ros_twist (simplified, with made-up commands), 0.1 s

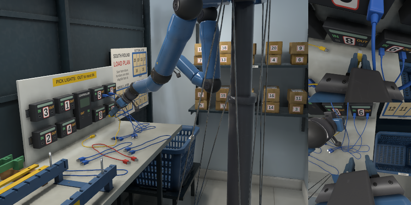R 399 -300 246, 49 13 -86, 25 -97 0, 34. L 625 -155 104, 72 -1 -69, -1 -100 0, 15. Base. Camera -189 1410 495, 33 -93 -19, -94 -33 -3

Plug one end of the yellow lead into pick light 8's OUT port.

right_twist: {linear: {x: 0.000, y: 0.000, z: 0.000}, angular: {x: 0.00, y: 0.00, z: 0.00}}
right_gripper: {position: 0.034}
left_twist: {linear: {x: 0.000, y: 0.000, z: 0.000}, angular: {x: 0.00, y: 0.00, z: 0.00}}
left_gripper: {position: 0.000}
cmd_vel: {linear: {x: 0.000, y: 0.000}, angular: {z: 0.00}}
